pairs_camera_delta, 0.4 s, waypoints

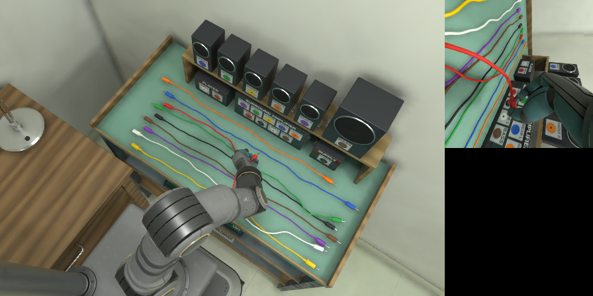R 84 28 1037, 50 -15 85, -64 -73 25, 3, tips 12 26 104, 14 47 105, 5 38 53. Base. Camera 1062, 0 -38 -92

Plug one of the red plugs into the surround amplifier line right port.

position x=-35 y=-81 z=+70 rotation rx=+0.4 ry=-6.7 rz=-15.6 grip=-3 thumb thumb_x=+1 thumb_y=+10 thumb_z=-3 index index_x=+1 index_y=-9 index_z=-4 middle middle_x=+0 middle_y=-1 middle_z=+0 | base forward=+0 left=+0 turn_left=+0.0
